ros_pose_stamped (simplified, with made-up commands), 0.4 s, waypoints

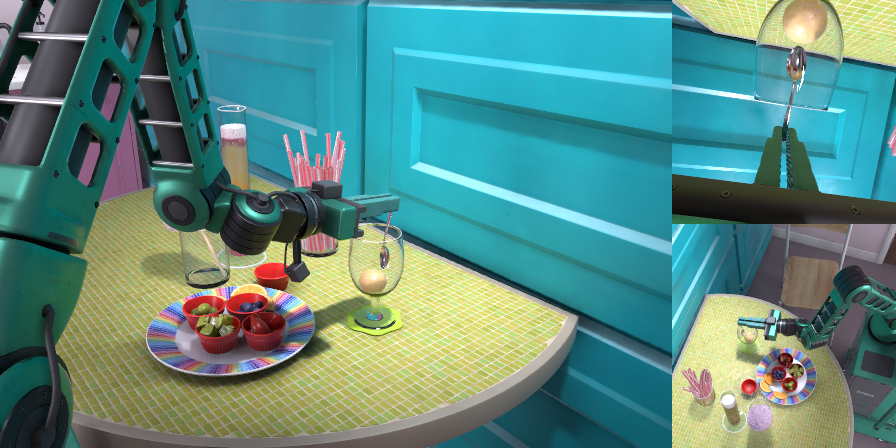R 889 186 215, 98 11 -14, -11 99 0, 7. Camera 274 -518 549, 54 75 -37, 81 -59 0
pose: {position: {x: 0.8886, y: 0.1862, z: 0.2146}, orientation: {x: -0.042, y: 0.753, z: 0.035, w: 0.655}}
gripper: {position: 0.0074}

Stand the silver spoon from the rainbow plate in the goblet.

pose: {position: {x: 0.8883, y: 0.1866, z: 0.2053}, orientation: {x: -0.043, y: 0.755, z: 0.035, w: 0.654}}
gripper: {position: 0.0051}
